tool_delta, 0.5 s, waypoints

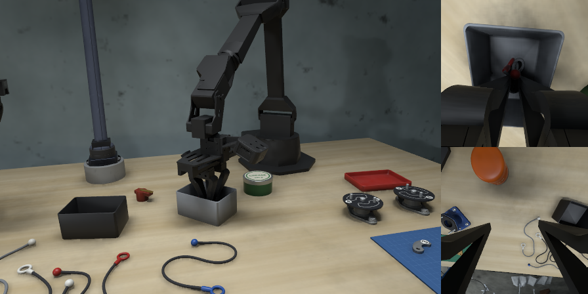R -421 123 487, -2 100 -2, 94 3 35, 66. L -28 273 563, -1 100 0, 54 1 84, 8. Camera 299, -1 28 96, 100 3 0

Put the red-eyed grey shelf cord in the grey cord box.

R500500500500500500500 L500500501500500499515
